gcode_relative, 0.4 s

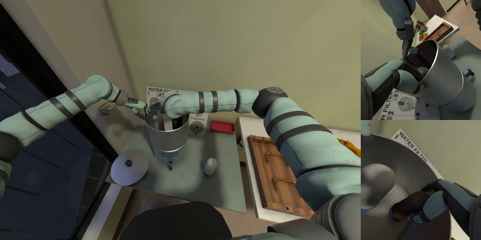R 509 -62 296, 1 0 -100, 93 -36 0, 51, tips 12 8 104, 18 72 105, 4 71 105. L 511 87 328, 0 -14 -99, -1 99 -14, 0, tips 13 -35 104, 17 -44 105, 4 -44 106. Base. Camera 105 -11 727, 67 -11 -73, -16 -99 1

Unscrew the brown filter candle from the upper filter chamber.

T1 G91 G1 X-0.9 Y-0.4 Z0.0 A0.2 B0.5 C23.4 S30.1
T1 M100 (thumb) 3.1 34.8 -9.4
T1 M100 (index) -0.9 -22.4 -4.0
T1 M100 (middle) -0.1 -10.7 -2.5
